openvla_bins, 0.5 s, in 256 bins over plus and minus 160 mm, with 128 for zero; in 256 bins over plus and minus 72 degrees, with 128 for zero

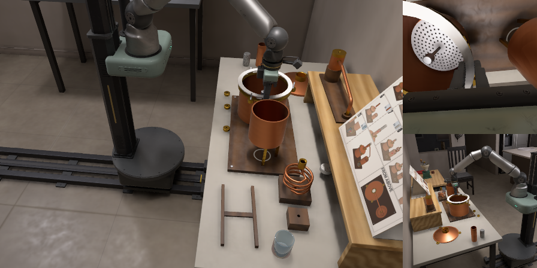R 241 -146 1240, -2 74 67, -13 66 -74, 16. Base. Camera 1596, 1 -75 -67

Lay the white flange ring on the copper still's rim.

128 136 134 128 128 128 0 128 128 128
